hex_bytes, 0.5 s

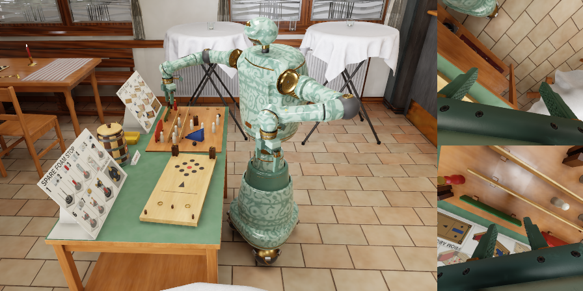R -324 802 1933, -1 100 0, 61 1 -80, 48. L 183 743 1128, 0 100 0, 47 0 -88, 110. Base. Camera 942, -1 51 86, 100 2 0

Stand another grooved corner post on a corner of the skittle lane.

A9B2CE7F77F681AA5C911800800800800800800000800800800
